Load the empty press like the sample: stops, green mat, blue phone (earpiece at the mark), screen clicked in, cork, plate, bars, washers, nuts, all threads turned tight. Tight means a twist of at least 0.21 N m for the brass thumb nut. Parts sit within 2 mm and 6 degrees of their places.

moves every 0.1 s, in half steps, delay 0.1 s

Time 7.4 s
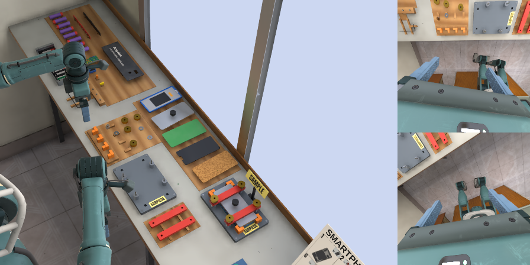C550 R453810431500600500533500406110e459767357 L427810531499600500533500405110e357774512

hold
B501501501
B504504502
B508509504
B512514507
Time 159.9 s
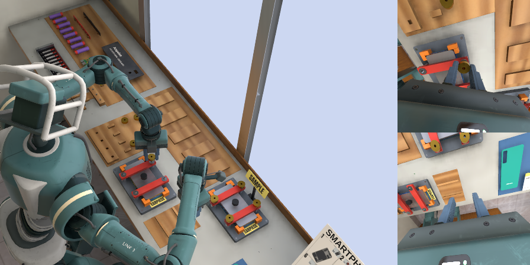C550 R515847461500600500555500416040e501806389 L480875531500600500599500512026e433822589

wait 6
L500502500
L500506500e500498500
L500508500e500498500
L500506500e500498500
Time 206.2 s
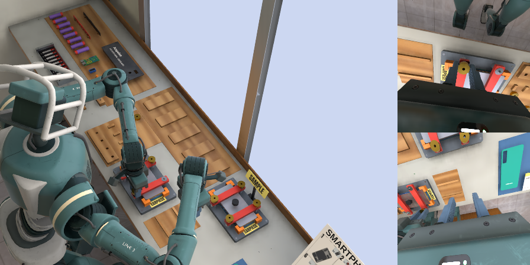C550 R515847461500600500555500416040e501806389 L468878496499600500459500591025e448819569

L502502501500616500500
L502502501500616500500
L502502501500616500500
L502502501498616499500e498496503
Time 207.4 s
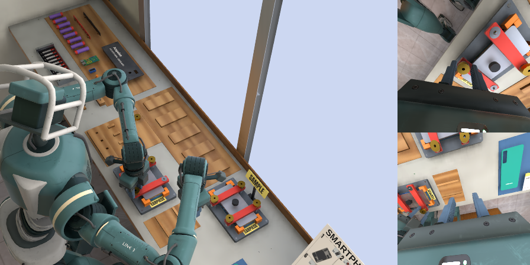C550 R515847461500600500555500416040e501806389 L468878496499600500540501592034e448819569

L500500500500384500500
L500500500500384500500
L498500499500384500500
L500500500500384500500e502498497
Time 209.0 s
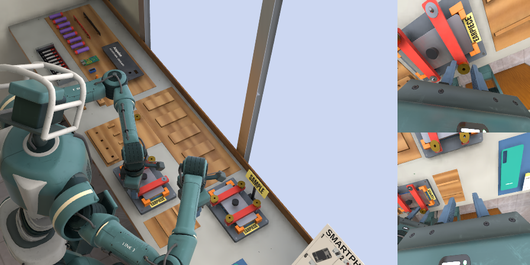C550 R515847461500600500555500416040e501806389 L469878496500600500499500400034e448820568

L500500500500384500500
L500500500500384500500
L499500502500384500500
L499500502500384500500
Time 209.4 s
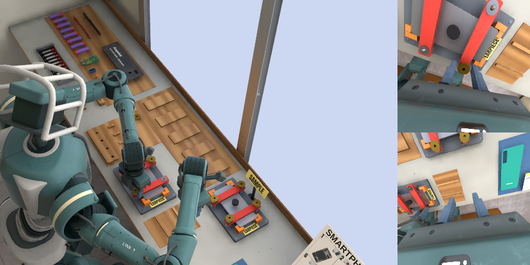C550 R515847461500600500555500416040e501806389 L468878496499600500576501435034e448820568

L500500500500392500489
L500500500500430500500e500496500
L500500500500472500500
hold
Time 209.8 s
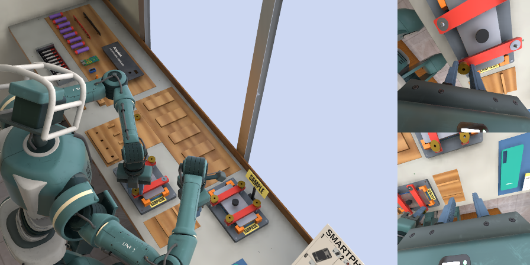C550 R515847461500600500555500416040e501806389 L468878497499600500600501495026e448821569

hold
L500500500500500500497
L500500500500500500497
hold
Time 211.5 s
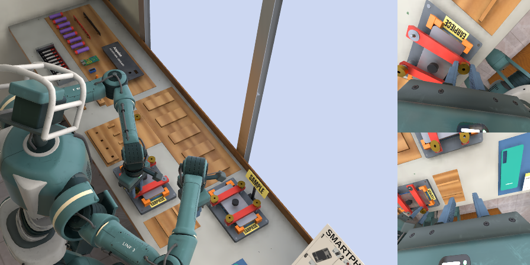C550 R515847461500600500555500416040e501806389 L469878496500600500434500425025e448820568

L499500502500616500500e501494503
L499500502500616500500
L499500502500616500500
L499500502500616500500
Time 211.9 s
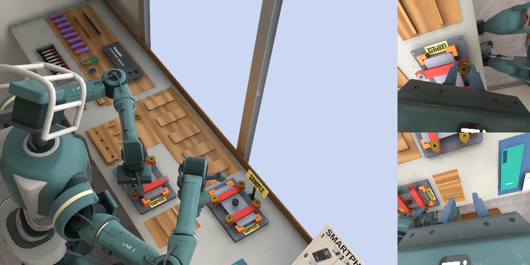C550 R515847461500600500555500416040e501806389 L468878496500600500400500504025e448819568

L499500502500616500500
L499500502500616500500
L499500502500616500500e502494501
L501500503501616498500
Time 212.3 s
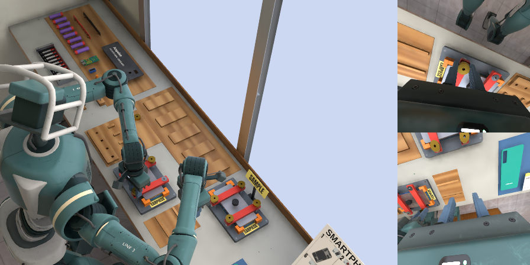C550 R515847461500600500555500416040e501806389 L468878496499600499440500580025e448820569

L501500503501616498500
L502500501500616500500
L502500501500616500500
L502500501500616500500e502496501
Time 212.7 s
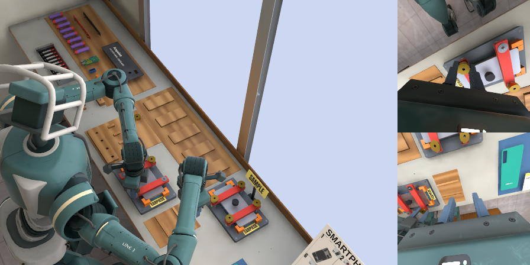C550 R515847461500600500555500416040e501806389 L468878496499600500524500597026e448819569

L502500501500616500500
L502500501500608500509
L500500500498570499500
L500500500498520499500
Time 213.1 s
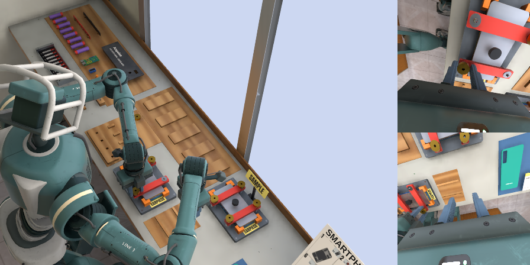C550 R515847461500600500555500416040e501806389 L468878497499600500587501549034e448819569

L500500500500456500500e501496498
L498500499500406500500
L498500499500388500500
L500500500500384500500
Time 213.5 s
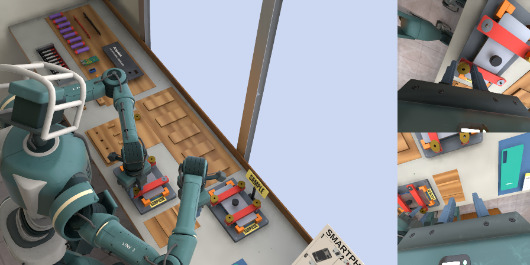C550 R515847461500600500555500416040e501805389 L468878497500600500560500580034e448819569

L500500500500384500500e503498499
L500500500500384500500
L500500500500384500500
L501500498499384502500e501500498
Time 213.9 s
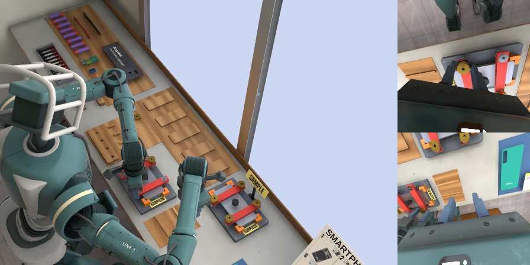C550 R515847461500600500555500416040e501806389 L468878497500600500475500597034e448819569

L499500497499384502500
L500500500502384501500
L500500500502384501500
L500500500500384500500e502496501
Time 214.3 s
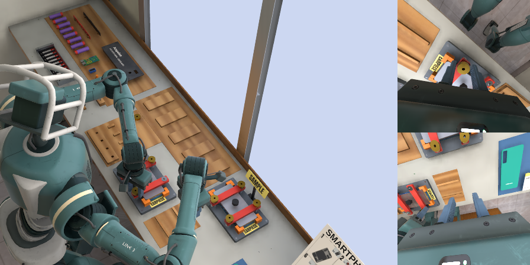C550 R515847461500600500555500416040e501806389 L468878496499600500409499542034e448820568

L500500500500384500500
L502500501500384500500
L500500500500384500500
L500500500500384500500
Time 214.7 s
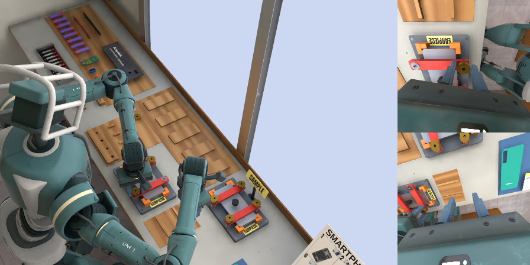C550 R515847461500600500555500416040e501806389 L468878496500600500410500456034e448820568

L500500500500384500500e501496498
L500500500500384500500
L500500500500384500500
L500500500500384500500
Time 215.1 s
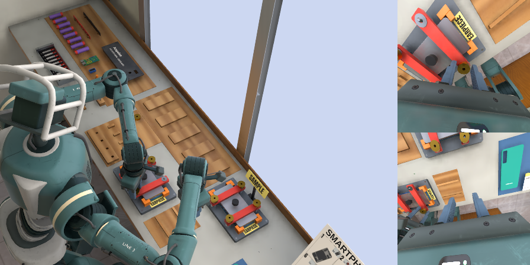C550 R515847461500600500555500416040e501806389 L468878496500600500477500403034e448819568

L502500501500384500500
L500500500500384500500
L500500500500384500500e500502500
L499500502500384500500
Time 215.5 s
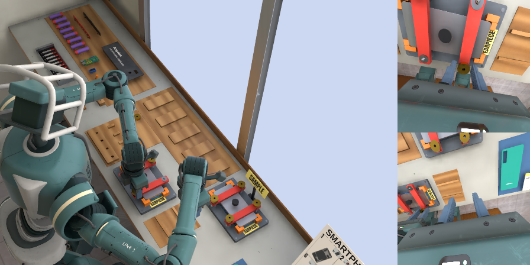C550 R515847461500600500555500416040e501806389 L468878496500600500561500420034e448821568

L499500502500384500500e499500502
L500500500498392499489
L500502500498432499500
L500502500500474500500
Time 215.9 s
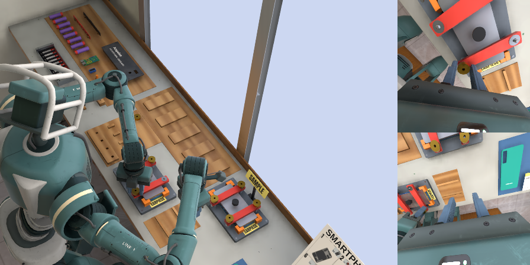C550 R515847461500600500555500416040e501805389 L468878497500600500599500489026e448821569

L500500500
hold
L500500500500500500497
hold
L500500500500508500500
L500500500500548500500
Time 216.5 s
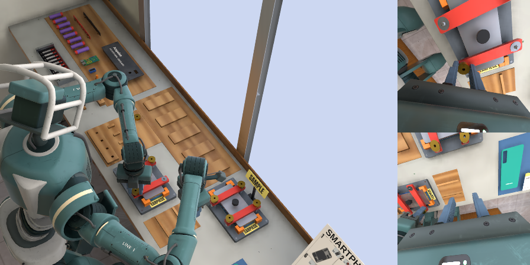C550 R515847461500600500555500416040e501805389 L468878497500600500600500495025e448821569

L500500500500592500500
L500500500500612500500e501492498
L500500500500616500500
L500500500500616500500
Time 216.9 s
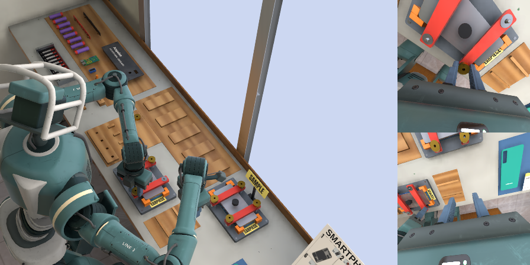C550 R515847461500600500555500416040e501806389 L469878497500600500581500441025e448821569

L500500500500616500500
L498500499500616500500
L498500499500616500500e501492498
L498500499500616500500
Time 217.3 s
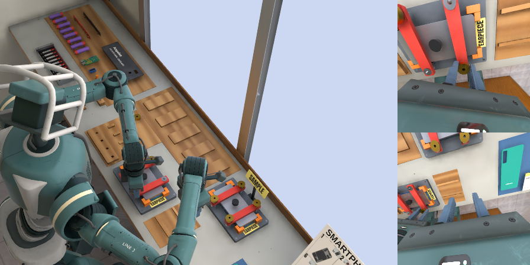C550 R515847461500600500555500416040e501806389 L469878496500600500505500400025e448821569

L498500499500616500500
L499500502500616500500
L499500502500616500500
L499500502500616500500e500494500
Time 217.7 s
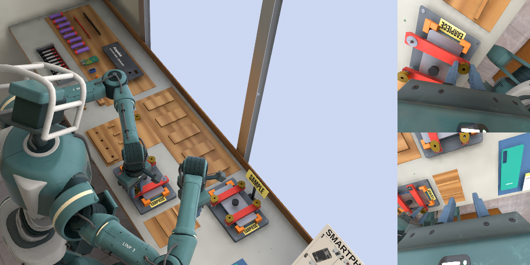C550 R515847461500600500555500416040e501806389 L469878496499600500426499433025e448820568

L499500502500616500500
L499500502500616500500
L499502502500618500500
L499502502500616500500
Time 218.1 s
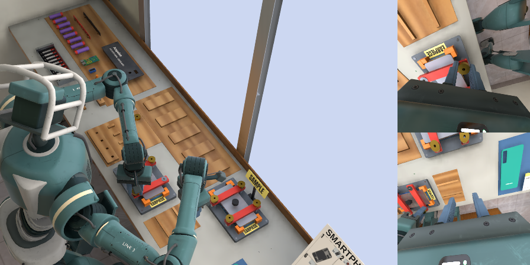C550 R515847461500600500555500416040e501806389 L468878496499600500401499515025e448820568

L499502502500616500500e501494503
L499502502500616500500
L499502502500616500500
L501502503498616499500
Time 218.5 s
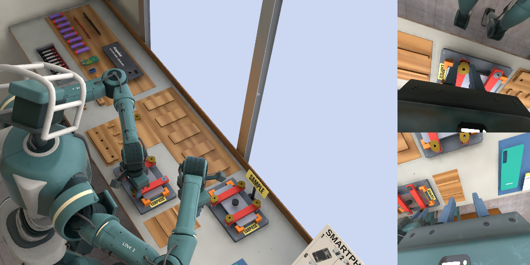C550 R515847461500600500555500416040e501806389 L468878496499600500449500586025e448819568

L502502501498616499500
L502502501500616500500
L502502501500616500500e502496501
L502502501501616498500
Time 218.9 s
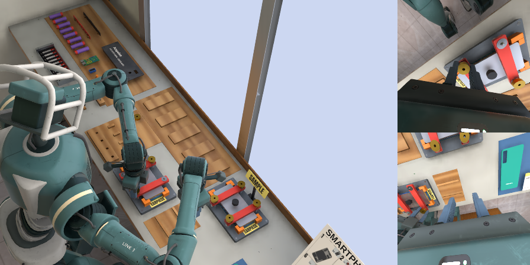C550 R515847461500600500555500416040e501806389 L468878496499600500534501594025e448820569

L502502501501608498509
L500500500500568500500
L500500500500520500500
L500500500500462500500
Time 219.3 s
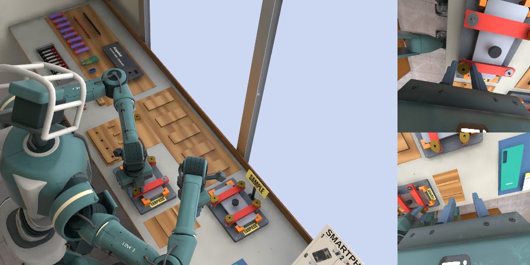C550 R515847461500600500555500416040e501806389 L468878497499600500588500547034e448819569

L500500500500414500500e499494502
L500500500500394500500
L500500500500392500500
L501500498500392500500
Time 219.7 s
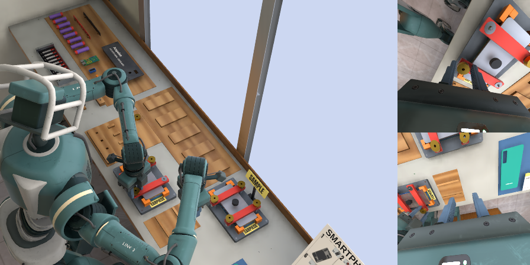C550 R515847461500600500555500416040e501806389 L468878497499600500554500584034e448818569

L501500498500392500500
L498500499500394500500
L500500500500392500500e501498498
L500500500500392500500
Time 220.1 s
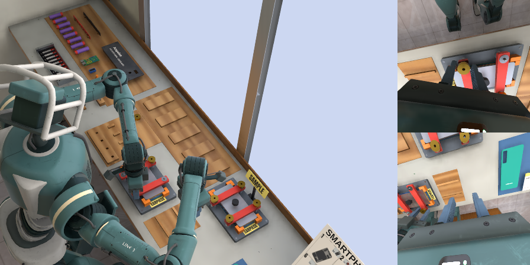C550 R515847461500600500555500416040e501806389 L468878496499600500475500597034e448820569

L500500500500392500500
L500500500500392500500
L500500500500392500500
L500500500500394500500e501496498
